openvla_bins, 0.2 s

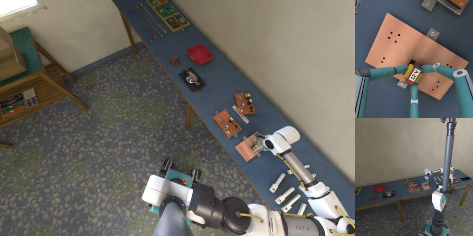R 516 193 967, 0 37 93, 84 -50 20, 26, tips 0 -19 198, 16 11 199, -16 11 199. Base. Camera 1009, -1 -37 -93

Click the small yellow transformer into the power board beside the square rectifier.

128 127 127 128 128 128 47 128 128 128 128 128 128 128 127 128 128 128 128
